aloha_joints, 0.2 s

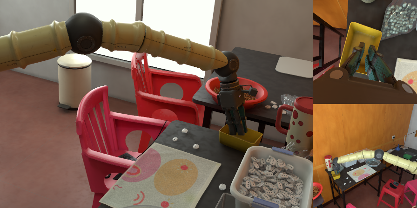R joints 111 10 9 40 -32 -60 -118, 1076 -390 66, 20 -29 -94, -82 -57 0, 13. Torso joints 448. Camera 319 -1402 764, 36 82 -45, 93 -37 7
[1.930, 0.166, 0.163, 0.693, -0.560, -1.055, -2.065, 0.12, 0.448]

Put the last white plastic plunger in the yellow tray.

[2.039, 0.172, 0.148, 0.866, -0.576, -0.997, -2.041, 0.12, 0.448]
